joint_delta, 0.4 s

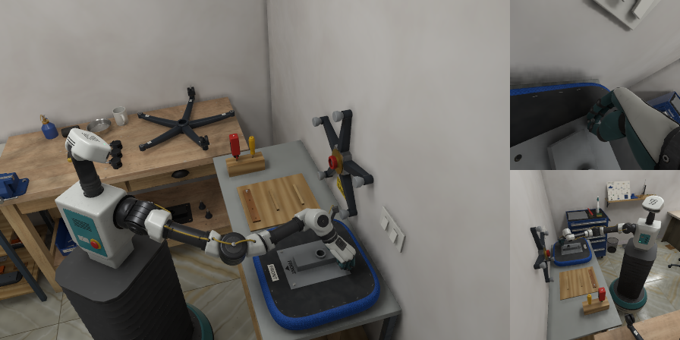R joints 19 73 53 32 -78 68, 278 -846 93, 0 0 -100, -18 -98 0, 2, tips 14 38 124, 24 54 125, 6 56 126, -10 41 61, -22 40 55. Torso joints 328. Base. Camera -663 -1017 1337, 68 37 -64, 42 -90 -7

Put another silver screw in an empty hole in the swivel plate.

R500498499498502500498t500504499i500497499m500498499r500500500l500500500 B500500500
